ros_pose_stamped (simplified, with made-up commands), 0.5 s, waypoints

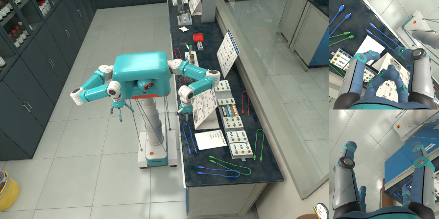R 401 -120 1186, 0 0 -100, 0 100 0, 126, tips 0 -73 123, 72 0 123, 0 72 123, -72 0 123. L 464 303 1164, 0 0 -100, 0 -100 0, 6, tips 0 36 123, 20 0 123, 0 17 79, -20 0 123. Base. Camera 1345 229 2226, -67 -5 -74, 3 100 -8
right_pose: {position: {x: 0.4009, y: -0.1199, z: 1.1863}, orientation: {x: 0.000, y: -1.000, z: 0.000, w: 0.001}}
right_gripper: {position: 0.1261}
right_thumb: {thumb_x: 0.0000, thumb_y: -0.0726, thumb_z: 0.1232}
right_index: {index_x: 0.0724, index_y: 0.0000, index_z: 0.1233}
right_middle: {middle_x: 0.0000, middle_y: 0.0724, middle_z: 0.1233}
right_ring: {ring_x: -0.0724, ring_y: 0.0000, ring_z: 0.1233}
left_pose: {position: {x: 0.4636, y: 0.3026, z: 1.1637}, orientation: {x: 1.000, y: 0.000, z: -0.001, w: 0.000}}
left_gripper: {position: 0.0059}
left_thumb: {thumb_x: 0.0000, thumb_y: 0.0365, thumb_z: 0.1229}
left_index: {index_x: 0.0202, index_y: 0.0000, index_z: 0.1235}
left_middle: {middle_x: 0.0000, middle_y: 0.0172, middle_z: 0.0794}
left_ring: {ring_x: -0.0202, ring_y: 0.0000, ring_z: 0.1235}
base: {forward: 0.0000, left: 0.0000, turn_left: 0.000}

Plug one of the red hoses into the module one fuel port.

right_pose: {position: {x: 0.4014, y: -0.1199, z: 1.1860}, orientation: {x: 0.000, y: -1.000, z: 0.000, w: 0.001}}
right_thumb: {thumb_x: 0.0000, thumb_y: -0.0725, thumb_z: 0.1232}
left_pose: {position: {x: 0.4641, y: 0.3024, z: 1.1634}, orientation: {x: 1.000, y: 0.000, z: 0.000, w: 0.000}}
left_gripper: {position: 0.0000}
left_thumb: {thumb_x: 0.0000, thumb_y: 0.0185, thumb_z: 0.1244}
left_index: {index_x: 0.0202, index_y: 0.0000, index_z: 0.1234}
left_middle: {middle_x: 0.0000, middle_y: 0.0172, middle_z: 0.0792}
left_ring: {ring_x: -0.0202, ring_y: 0.0000, ring_z: 0.1234}
